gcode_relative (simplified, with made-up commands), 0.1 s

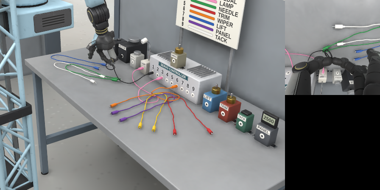R 639 240 103, 28 7 -96, 4 100 8, 0, tips 0 -13 158, 30 109 169, 0 7 161, -30 107 170. Camera -596 -1159 866, 65 61 -45, 70 -72 4

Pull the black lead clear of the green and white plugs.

G91 G1 X8.4 Y-13.4 Z1.6 A-0.2 B-0.3 C0.6 S0.0
M100 (thumb) 0.0 1.1 0.0
M100 (index) 0.0 -1.7 0.9
M100 (middle) 0.0 -1.0 -1.0
